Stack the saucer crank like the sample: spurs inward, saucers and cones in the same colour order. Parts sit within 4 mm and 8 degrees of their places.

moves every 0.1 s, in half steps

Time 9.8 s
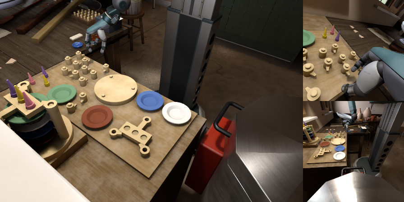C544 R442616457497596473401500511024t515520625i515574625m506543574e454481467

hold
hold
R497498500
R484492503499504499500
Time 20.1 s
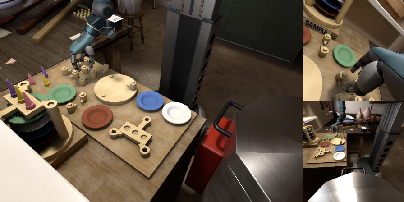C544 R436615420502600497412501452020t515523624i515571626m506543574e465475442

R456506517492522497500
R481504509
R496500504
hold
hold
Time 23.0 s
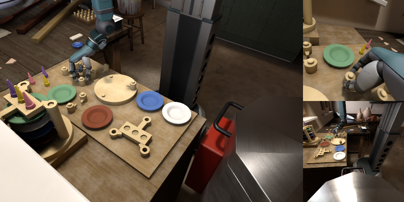C544 R433627416503593462400500492011t515529625i516565626m507544570e463492444

R501502501499502501500
R500496494527472503500
R506476489525470502500
R518456481511482501500
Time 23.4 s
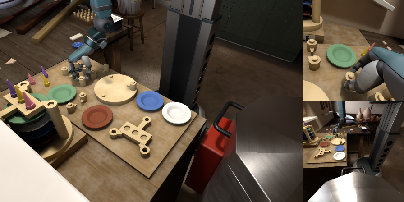C544 R434625415506596473402500479011t515529625i516565626m507543570e464488443

R546456459503484500500
R575468434500478500500
R588478422500474500500
R587480420500474500500
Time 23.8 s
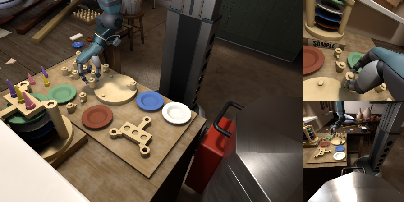C544 R449618402510596475407500464011t515529625i516565626m507543570e471481433

R573490435500478500500
R554498452499484499500t502504499i500495499
R531502472499492499500
hold
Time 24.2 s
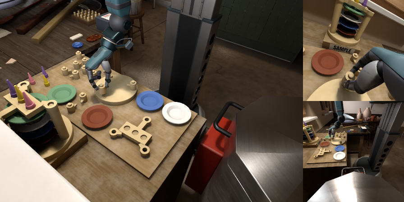C544 R458617394512596476411500455011t516528625i515565626m507543570e478479426

R503500497
hold
R501502499
R500512500501498501500
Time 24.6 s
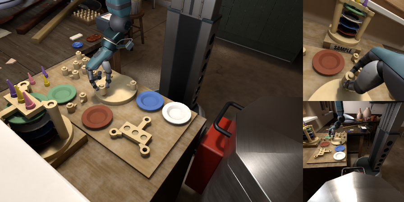C544 R459618394513596475411500455011t516528625i515565626m507543570e479480426

R499520501t499505499
R499522501
R499518501
R500510500
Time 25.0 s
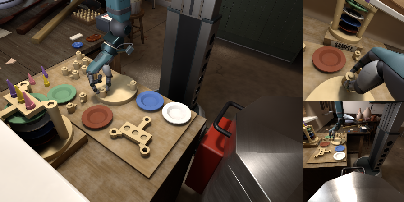C544 R458622394512596476411500454011t515528625i515565626m507543570e478484425

R500504500
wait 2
Rt500502499i500498499
Rt500501500i500501500
Rt500498500i500502500
Rt500496500i500504500
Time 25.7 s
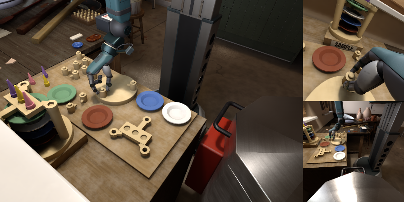C544 R458622394512596476411500454013t515527625i515566626m507543570e478484425

Rt500494500i500506500m500500501
Rt500496500i500504500m500500502
Rt500498500
Rm500500502
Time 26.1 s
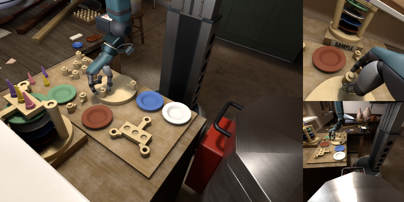C544 R458622394512596476411500454020t515523625i515571626m507543572e478484425

R497484503m500500502
R490454504500502500500
R462442512500508500500
R421454525500518500500
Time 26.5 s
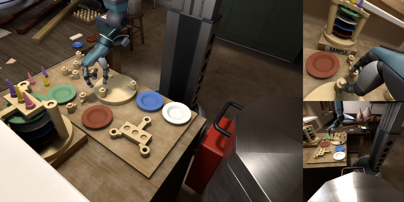C544 R455615395511596476410500456020t515523625i515571626m507543573e477477427

R403486529499522499500
R419518526499518499500
R451528517500510500500
R478516509
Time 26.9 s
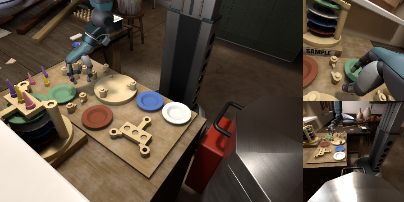C544 R439616400509596474405500468020t515523625i515571626m507543574e471479434

Rm500500501
hold
hold
R503520476500496500500
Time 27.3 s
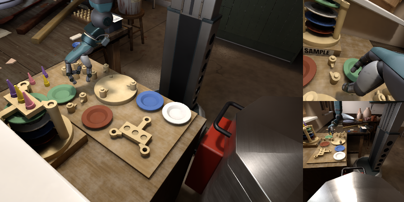C544 R438616400509596474405500468020t515523625i515571626m507543574e470479435

R504542454500492500500
R505554458500492500500
R503550473
R502532490
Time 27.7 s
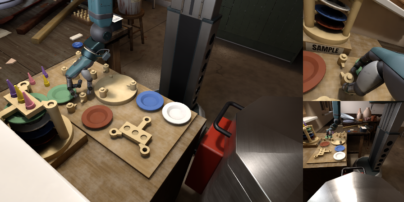C544 R439627392510596474407500464020t515523625i515571626m507543574e472490431

hold
hold
Rt500506500i500493500
R500500500
Rt500506500i500493500
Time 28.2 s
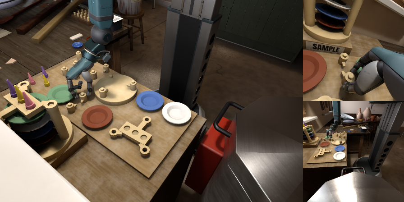C544 R439627392510596474407500464014t515526625i515567626m507543574e473491431

Rt500506500i501492500
Rt500503499i500496499
Rt500503499i500495499m500500498
Ri500496498m500500497
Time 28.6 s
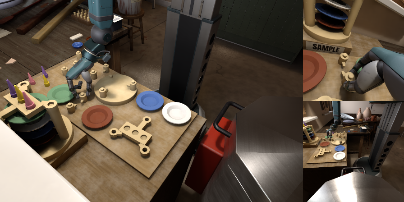C544 R439627392510596474407500464012t515527625i515564626m507543574e473491431

hold
Rm500500497
hold
hold
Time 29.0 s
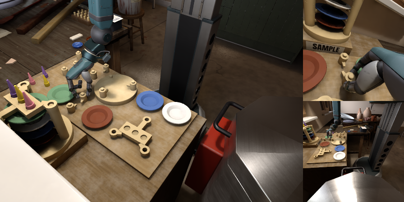C544 R439627392510596474407500464012t515527625i515564626m507544571e473491431

R502500496514480507500
R502502493527460516500
R503500492535446522500
R505500493537438526500
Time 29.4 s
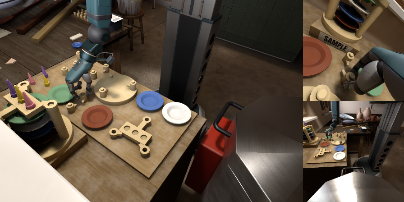C544 R439628392503600495422499437012t515527625i515564626m507543570e473490430

R506500492533436532500
R509502495529436536500
R509502498523442535500
R507502499518454529500
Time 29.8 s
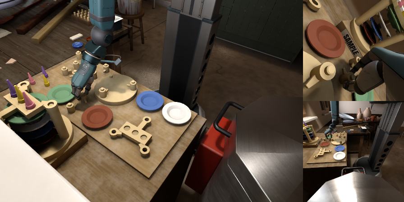C544 R440628391476596511456499410012t515527625i515564626m507543570e476490428

R503500500506484510500
R499500499496512490500
R496500501490528480500
R496496501488530481500
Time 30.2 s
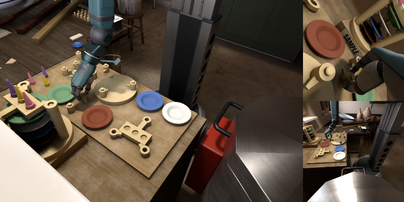C544 R440628391483598510449500414012t515527625i515564625m507543570e476490428

R498478504492518488500
R505458512
R525452537500502500500
R544458562500504500500
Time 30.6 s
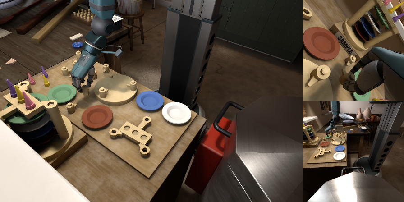C544 R443620397486599509444500417012t515527625i515564625m507543570e475482429

R556472581500506500500
R560486589500506500500
R562492592501506499500
R558494587501506499500
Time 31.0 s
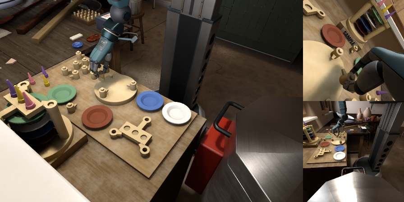C544 R456616415487599509440500420012t515527625i515564625m507543570e473476431

R548502570501506499500
R532508549
R515508526500502500500
hold
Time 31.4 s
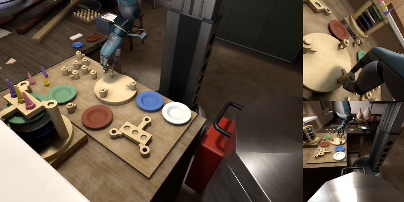C544 R462617424487599510438500421012t515527625i515564625m507543570e472478433

hold
hold
R500512500500502497500
R500522500499504496500
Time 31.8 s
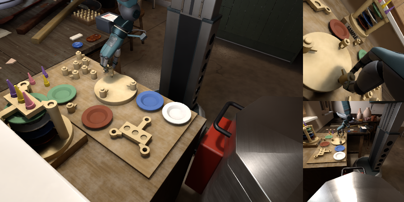C544 R462619424489599510437500422012t515527625i515564625m507543570e471479433

R500524500
R499518499499502499500
R500512500
R500504500500500500500
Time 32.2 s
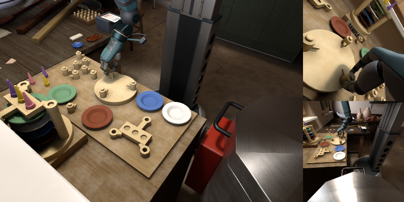C544 R462622424490599509436501423012t515527625i515564625m507543570e471483433

R500500500
hold
Ri500498499
Rt500501500i500499500
Rt500499500i500501500
Rt500496500i500503500
Rt500495500i500505500
hold
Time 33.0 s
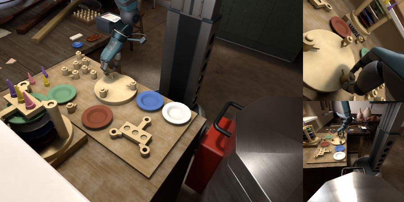C544 R462622424490599509436501423017t515524625i515567625m507543570e471483433

Rt500499500i500504500m500500502
hold
R500496500i500502500
R500476497m499500502
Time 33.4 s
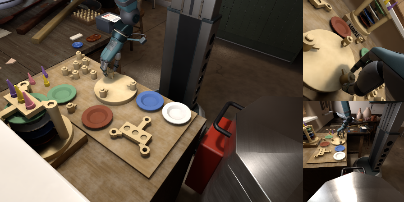C544 R462622424490599509436501423020t515522625i515570625m507543572e471482433

R498454491499500499500
R493440468495502497500m500500502
R488438438492504494500
R483464414489506491500
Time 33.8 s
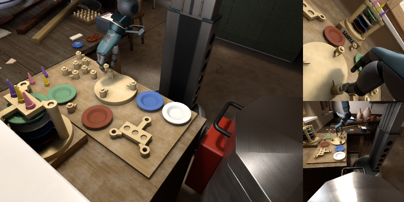C544 R461611417492599506435499424020t515522625i515571625m506543574e474471432

R479496398487508488500
R480516392485510489500
R480520392485510489500
R481522394484512490500
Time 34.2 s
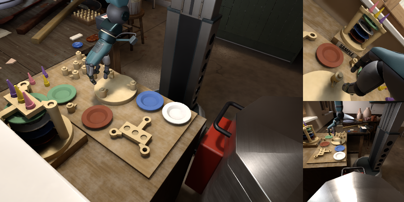C544 R456612395500600497430498428020t515522625i515571625m507543574e480473426

R481520397484512490500
R485520417486508493500
R491518441490506495500
R496512471
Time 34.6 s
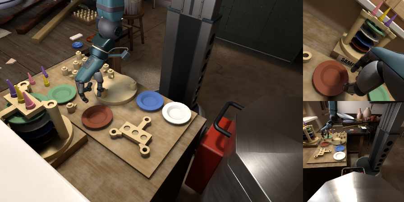C544 R453617377505599487425496434020t515522625i515571625m507543574e483481422

hold
hold
hold
Rt500498500i500503500m500500501
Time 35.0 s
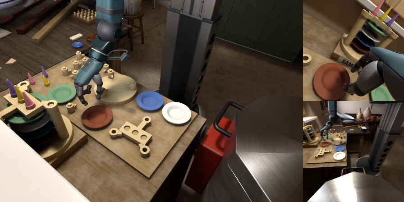C544 R453617375506599487425495434020t515522625i515571625m507543574e483482421

Rt500485501i500519499m499504511
Rt500464497i501536494m497527535
Rt500450487i505548486m497565539
Rt500456482i506541483m498580523
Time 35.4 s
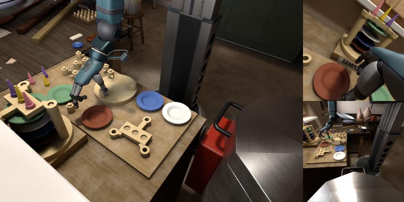C544 R453617375506599487425495434096t515483621i517612618m503581615e483482421

Rt499473484i505526486m500561503
Rt500489491
Rt501496495m501512494
hold
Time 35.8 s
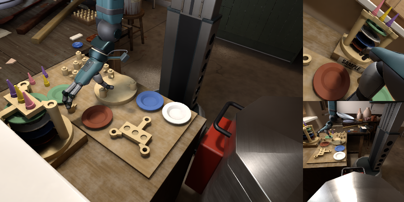C544 R453617375506599487425495434096t515465607i521630607m504628610e483482421

Rt501507506i500487510m500490509
Rt500511509i500487510m500489509
Ri500487510m500488510
Rt500508506i500495504
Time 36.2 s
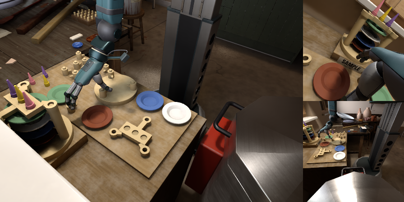C544 R453617375506599487425495434096t515474615i521617617m504618619e483482421

Rt500506504i500495503m500495503
Ri500497502
Rt500501501i500498501m500499500
Rt500495497i500496502m500497501
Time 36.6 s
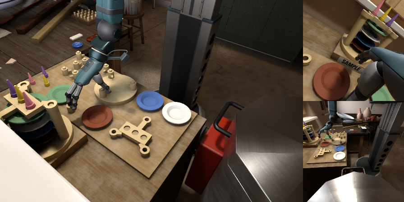C544 R453617375506599487425495434096t515479618i521614620m504614620e483482421

Rt500495497i500499500m500500501
Rt500502501m500501500
Rt500505502i500499500m500500499
Rt500502501i500501500m500500499
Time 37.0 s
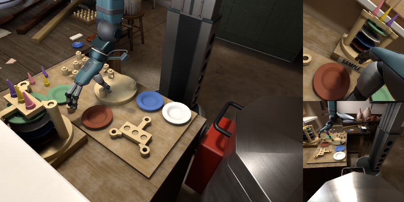C544 R453617375506599487425495434096t515478618i521612620m504614621e483482421

Rt500501500m500499500
Rt500503500i500499500m500498501
R503508495499502499500t500501500i501500500m500501500
R507522486493506495500t500504501i500498501m500500501
R510542478489508494500t500506503i500496502m500499500
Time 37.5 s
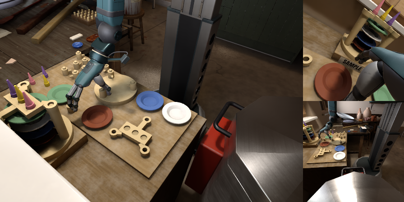C544 R454619374507599485424495435096t515481618i521612620m504614621e484484421

R514562474488510492500t500498500i500502500m500501500
R513564478489508494500t500497500i500503499m500501500
R506550489m500501500
R502528496497502500500i500501499
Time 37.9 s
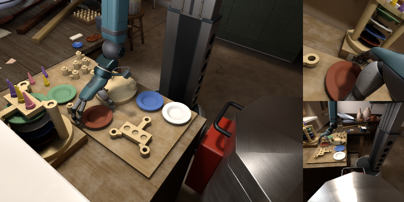C544 R456631370510597478420494440096t515480619i521613620m504614621e486497419

R500512500
hold
R500498500500500500500
Rt500507503i500495503m500495503
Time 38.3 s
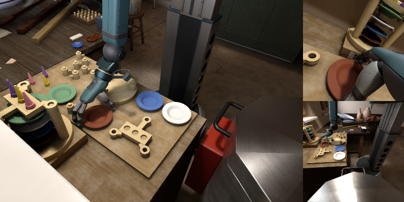C544 R456633369510597477420494440096t515480619i521614620m504614621e486499420

R500500500
Rt500506503i500494503m500495503
Rt500501500i500494503m500495502
Rt500499499i500495502m500495501
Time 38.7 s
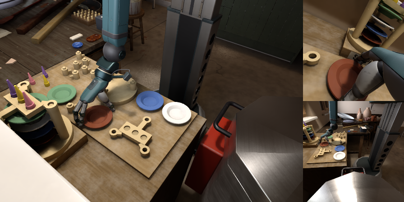C544 R457632369510597477420494440096t515484621i521608623m504609624e486499420

Ri500501500m500495501
Ri500501499
hold
Rm500494501
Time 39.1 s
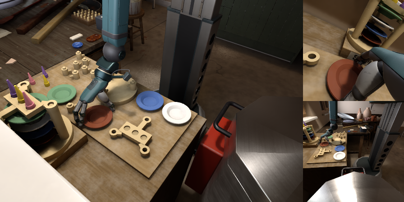C544 R456632369509597477420494440096t515482620i521607623m504606625e486499420

hold
Ri500501500
Rm499494500
hold
Rt500501500i500499500m499499500
Rt500505502i500496501m500499501
Rt500509503i500494502m500497501
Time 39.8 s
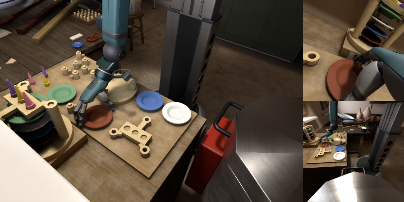C544 R456632370509597477420493440096t516483620i521607623m504604625e486499420

Rm500496501
Ri500496502m500495501
Rt499507502i499495502m500493501
Ri499494502
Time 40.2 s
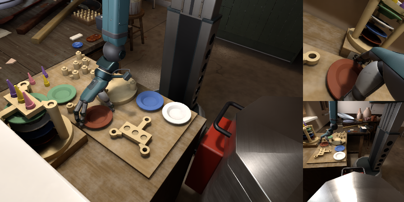C544 R456632370510597477420494440096t516485622i521606624m504604625e486499420

hold
R500492500
R500472500
R499440501
R502410509500502500500
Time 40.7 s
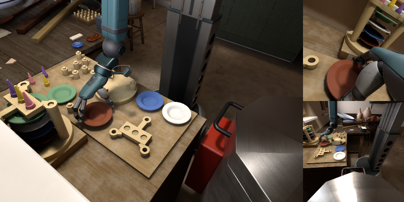C544 R456628370510597477420494440096t516486622i521606624m504604625e485492419

R511408533499504499500
R523430568497510497500
R532460597496514496500
R537482611496516496500t498505501i500494502
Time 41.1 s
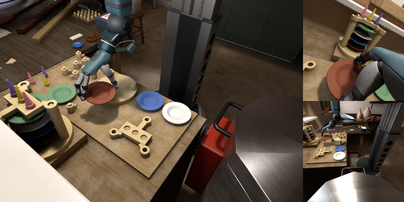C544 R460611382510596474416494446096t516486622i521606624m504604625e484476422

R537494614495516497500
R536498613496516498500
R530508591497514497500
R519526558499510499500
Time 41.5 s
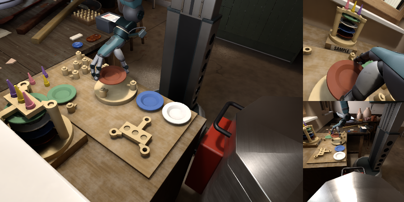C544 R468611405508595470410494456096t515486622i521606624m504604625e478476426

R508530527
R502516509500502500500
hold
R501500501
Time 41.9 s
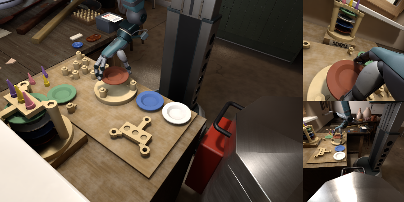C544 R469615408508595469409494458096t515486622i521606624m504604625e477481427

hold
R500510500
R499528499t500504501i499494502m501493501
R499538499
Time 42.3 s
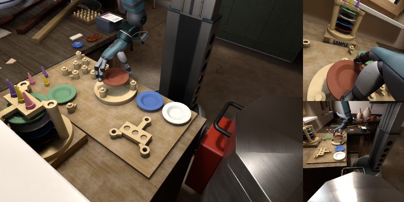C544 R469617408508595470409494458096t515486622i521606624m504604625e477484427

R499534499
R499526501
R499522501
R500516500
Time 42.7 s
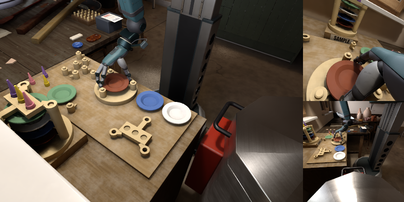C544 R469624408508595470409494458096t515485622i521606624m504604625e477490427

R500508500
hold
hold
R500502500t499503500i499496501m501496500
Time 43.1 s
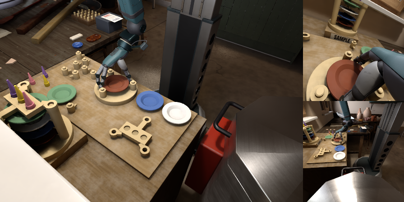C544 R469625408508595470409494458096t516485622i521606624m504604625e477491427

Rt500501500i500499500m500499500
Rt500498499i500502499m500502500
Rt500496498i500507497m500504499
Rt500495497i500511495m500509496
